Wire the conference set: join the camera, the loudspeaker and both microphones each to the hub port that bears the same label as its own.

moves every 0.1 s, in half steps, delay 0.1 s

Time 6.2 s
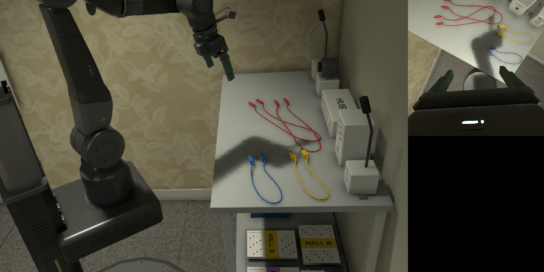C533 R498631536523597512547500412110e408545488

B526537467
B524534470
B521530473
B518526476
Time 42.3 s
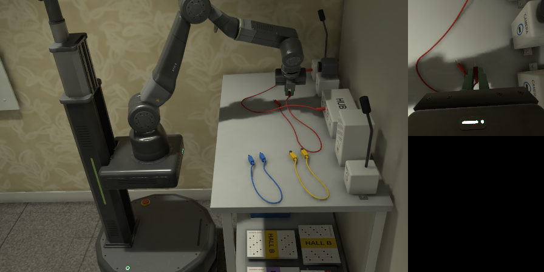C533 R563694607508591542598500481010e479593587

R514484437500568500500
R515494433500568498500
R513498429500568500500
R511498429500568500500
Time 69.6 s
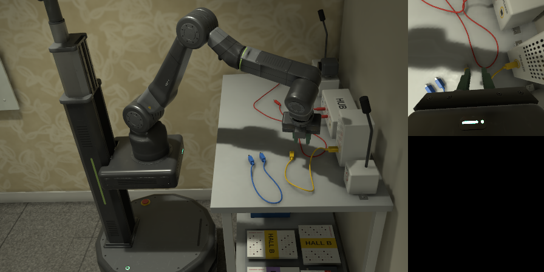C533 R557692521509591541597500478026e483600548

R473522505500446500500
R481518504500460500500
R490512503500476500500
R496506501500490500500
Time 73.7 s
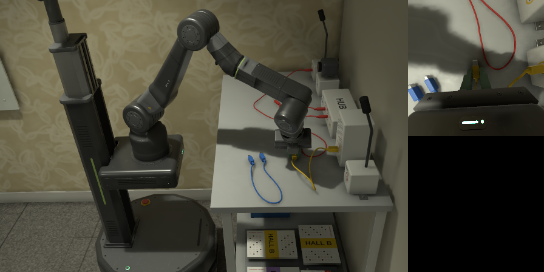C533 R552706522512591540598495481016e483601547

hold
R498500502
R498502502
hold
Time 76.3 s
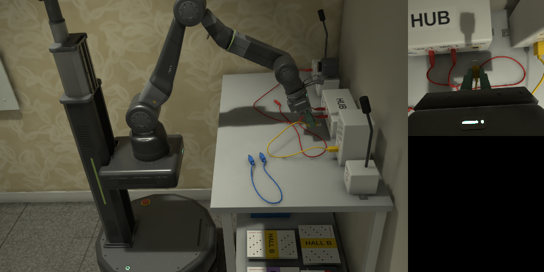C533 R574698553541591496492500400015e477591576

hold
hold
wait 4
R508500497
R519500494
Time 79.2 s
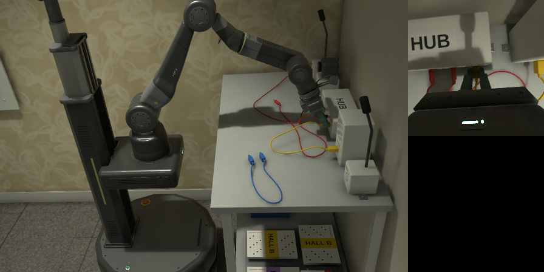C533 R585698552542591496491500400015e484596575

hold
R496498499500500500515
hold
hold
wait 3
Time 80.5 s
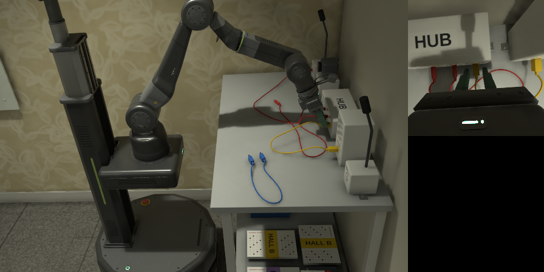C533 R583696552542591497493500400030e482595575

R472466541500464500500
R468474556500450500500
R469482569500440500500
R466490574500434500500
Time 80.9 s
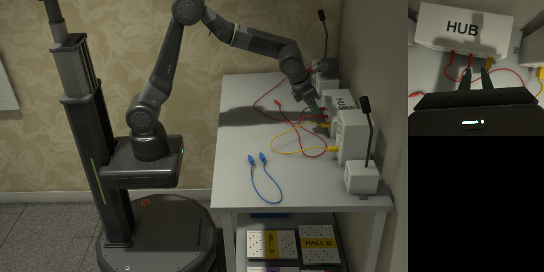C533 R577689562541591510524500403022e475591576

R466496576500432500500
R464498576500432500500
R464498576502432500500
R462498574502432500500
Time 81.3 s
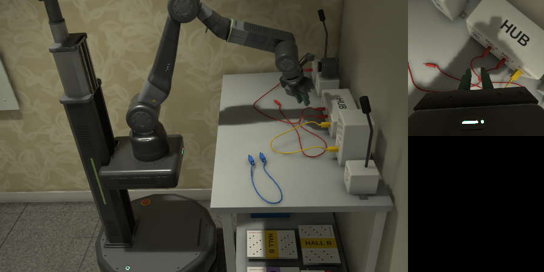C533 R570689579531591528569500427022e472589578

R462498572500432500500
R462498574500432500500
R462500572500432502500
R461504569500432502500
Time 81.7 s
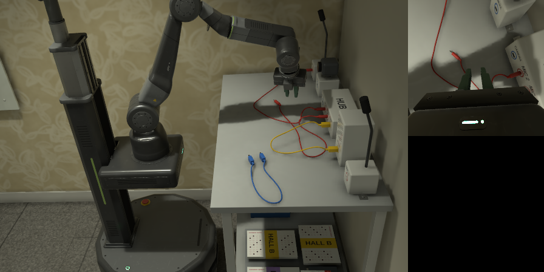C533 R562689595512591540596500471022e473589581

R461512565500432500500
R464520560500434500500
R471528549502442500500
R477534535502452500500
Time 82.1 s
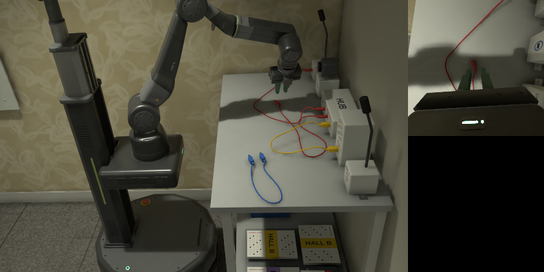C533 R554692609491591541598500521022e477592586

R485528520500466500500
R491516511500482500500
R496506503500492500500
hold
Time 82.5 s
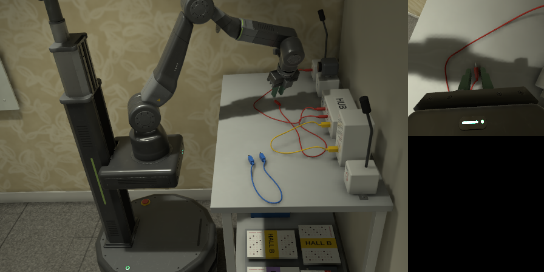C533 R551697613482591538591500542022e482595590

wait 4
R498498498
hold
R498500498
hold
hold
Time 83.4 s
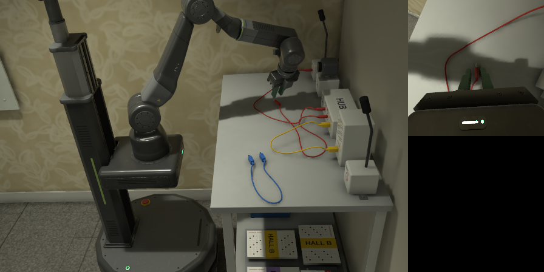C533 R551698613482591538590500543022e482595590

hold
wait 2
R498510498
R499522496
R499532496
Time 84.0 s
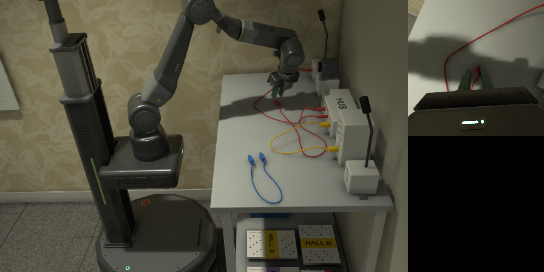C533 R551699613482591538590501543022e482596590

R500532498502500498500
R498526500
R498516500
R498506500
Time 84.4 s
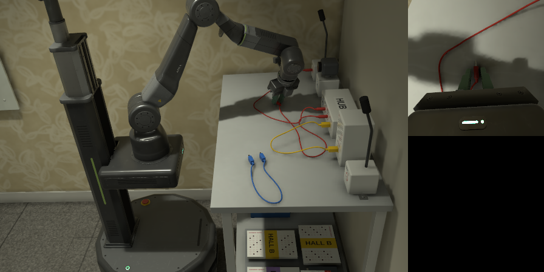C533 R551706612482590539590500543022e485598590

hold
R498498498500500500478
hold
hold
hold
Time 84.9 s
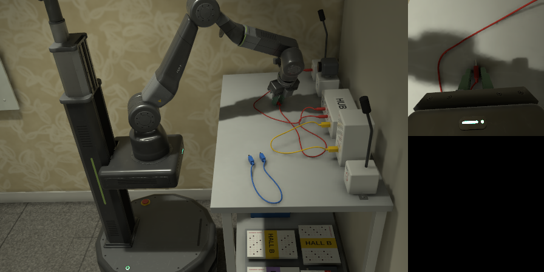C533 R551706612482590539590500543022e486598590

hold
hold
hold
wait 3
R498490500
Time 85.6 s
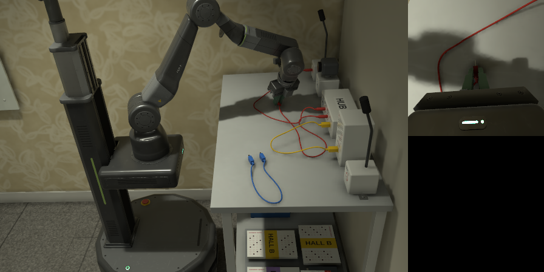C533 R551706612482590539590500543010e486598590

R499478496500504500500
R500460484500512500500
R502446470500520500500
R505444450500530500500
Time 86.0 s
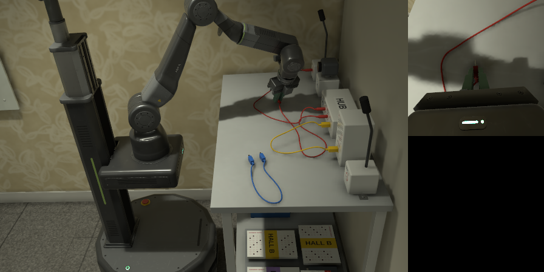C533 R552702611484590539592500539011e483596589

R507452430500540500500
R507468416500544500500
R508482406500544500500
R509494402500544500500
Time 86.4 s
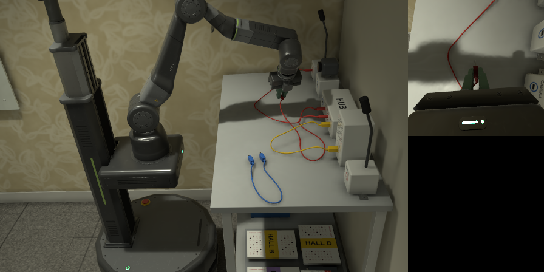C533 R553692597495590543599500512011e476591582

R509498398498546500500
R509498398498546500500
R507498398500544500500
R507500398500544500500
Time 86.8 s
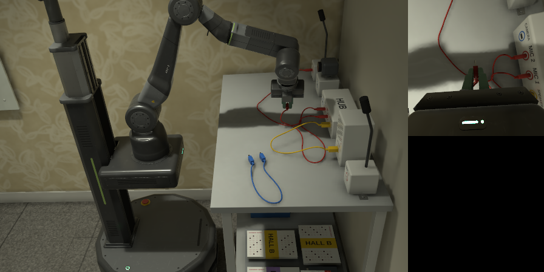C533 R556691574510590541597500477011e473589573

R509500398498546500500
R509498398498546500500
R508498396500544500500
R508498396500544500500
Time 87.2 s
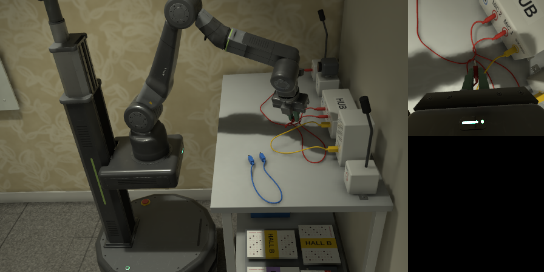C533 R558691552523590536584500445011e472590565

R508500396498546500500
R508498396498546498500
R506498396498544498500
R506498396500544500500
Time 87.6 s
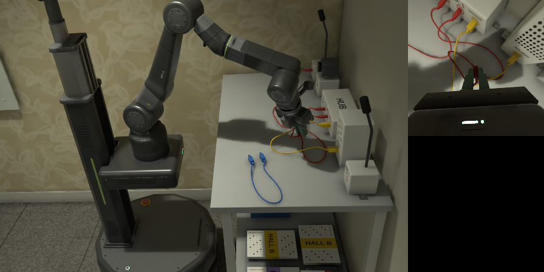C533 R561691528534590526560500420011e472591558

R508498396500546500500
R506498396498546500500
R505500398498544500500
R507506402498544500500
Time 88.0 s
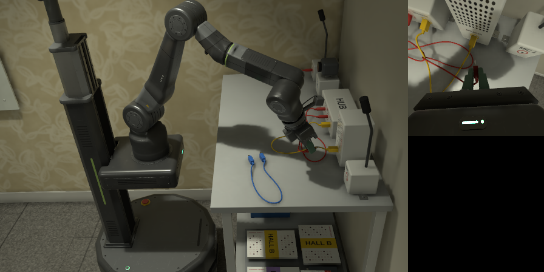C533 R562691505541590513529500404011e474594550

R508514408498542500500
R511520431498534500500
R514524453500524500500
R513520476500514500500
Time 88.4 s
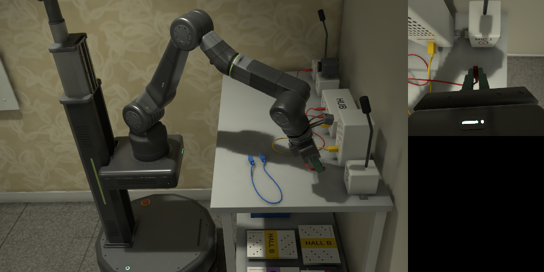C533 R565694485542591499499500400011e479599543

R509512491498508498500
R506504503
hold
hold
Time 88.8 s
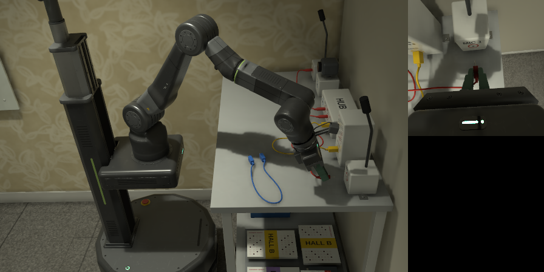C533 R567698482543590496491500400011e481602541

R498498502
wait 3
R497496504
hold
hold
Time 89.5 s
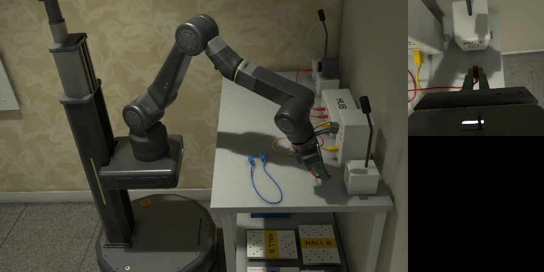C533 R567698482543590496491500400011e481602542

R500498502
hold
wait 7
R508498501500500502500
R520498499
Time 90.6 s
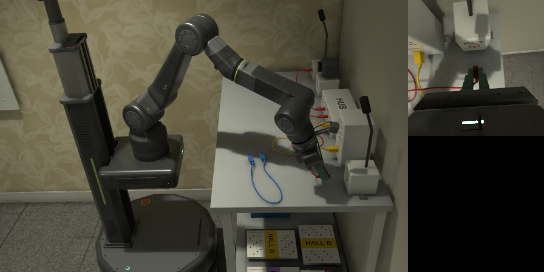C533 R568698482543590496491500400011e481602542

R529500498
R531500498500500502500
R527498497
R522498499
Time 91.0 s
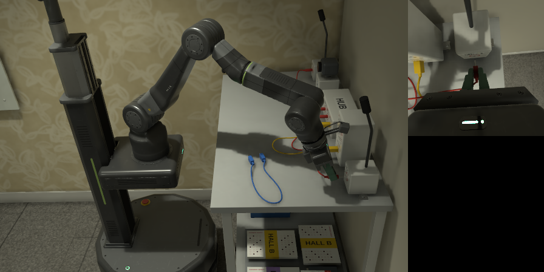C533 R574698482541591496491500400011e486606541

R514498500500500498500
R510496499
R506496501
hold
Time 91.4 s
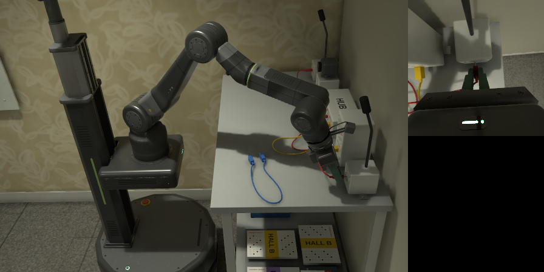C533 R577698481541591497491500400011e488608540

hold
hold
R508496499
R514496500
R516496500
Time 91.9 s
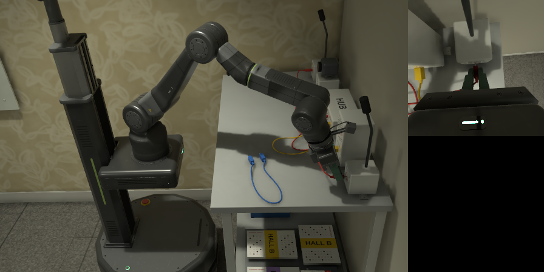C533 R578698481541591496491500400011e489608540

R518496498
hold
R510496499
hold
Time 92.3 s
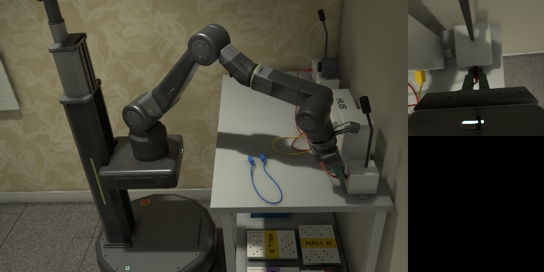C533 R579698481540592497491500400011e490610540

hold
R504496501
R496496501
hold
R496496501
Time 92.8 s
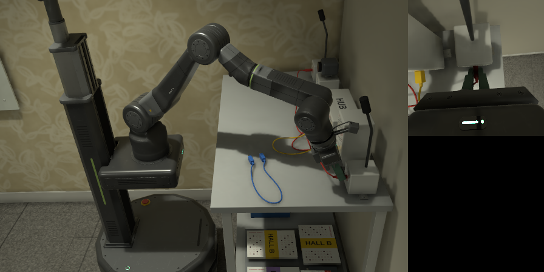C533 R579698481541591496491500400011e489609540

hold
hold
R496496501500500500520
hold
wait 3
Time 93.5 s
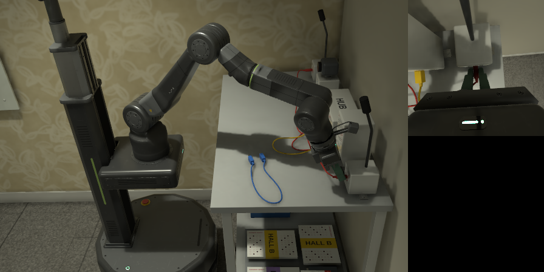C533 R579698481541591496491500400023e489609540

hold
hold
hold
R496490503
R489480505500498500500
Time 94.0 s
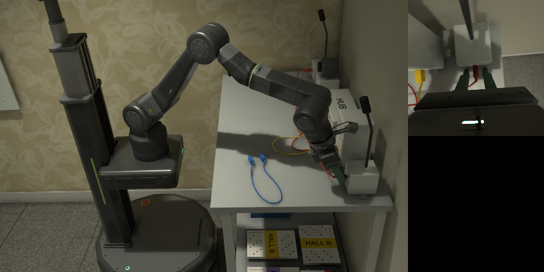C533 R579698481541591496491500400031e489609540

R479470509498490500500
R465464518496480499490
R452464530492466499500
R442472541488452498500
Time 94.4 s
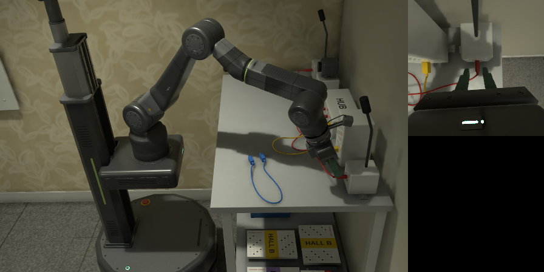C533 R574692483542591498499499400031e485604542

R435484550488440498500
R430492555488436498500
R428496555487434494500
R428496555487434492500
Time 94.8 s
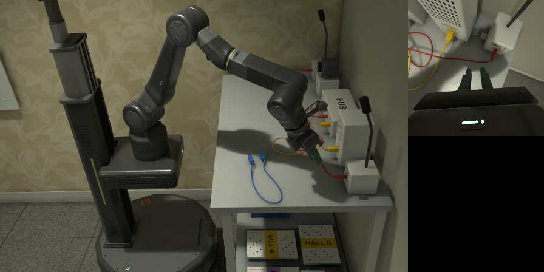C533 R561689493542590508540489409021e474595546

R428498557489434492500
R428498557491434491500
R426498555491434489500
R426500555491432489500
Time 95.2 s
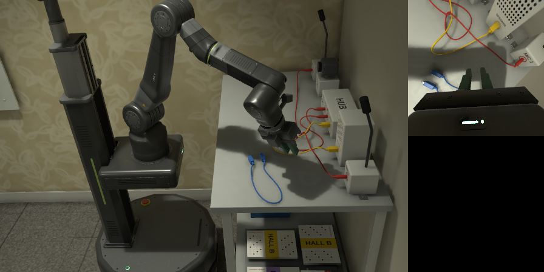C533 R545688505541589522577478441021e463589550

R430510555496432487500
R435522550498436488500
R446532541497442490500
R460536531499452490500
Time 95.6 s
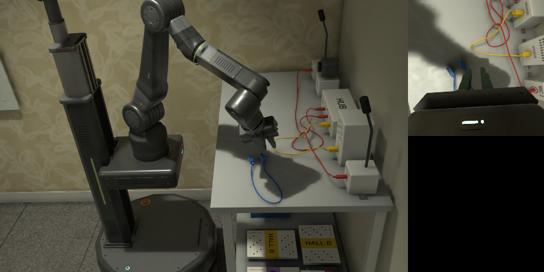C533 R529691516535586537594468486021e458586551

R475530519501468494500
R487520510501482496500
R495510505
R497502504500498500500
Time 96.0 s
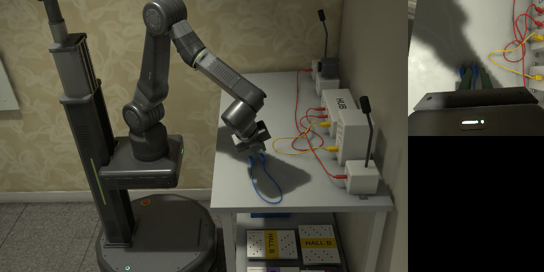C533 R523697521529584546592462510021e459588549

hold
hold
hold
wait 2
R500514502500490500500
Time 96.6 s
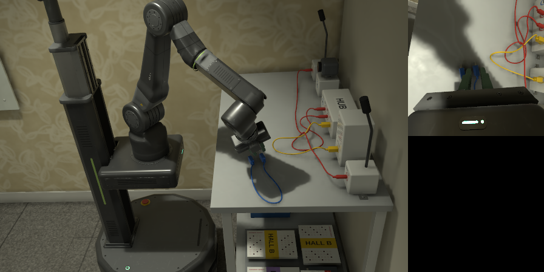C533 R523698521529584546592463511021e460588549

R501528504500480500500
R501528504500486500500
R501520504
R501510504
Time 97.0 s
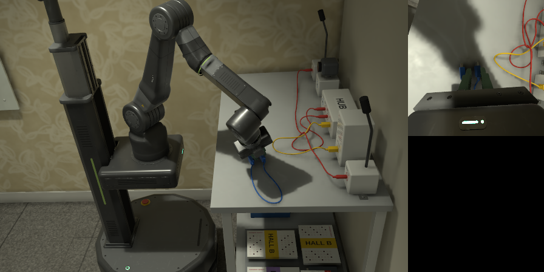C533 R524703521524584549591463520021e464590546

R507504505
R511506506
R511508506
R509510505
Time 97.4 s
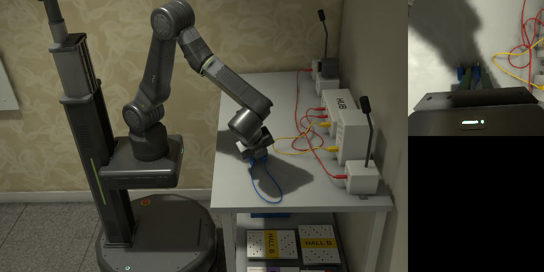C533 R526703522525584549590462520021e465591546

R507512505497500504500
R504510503496500516497
R504506503494500529496
R504506503492500533509
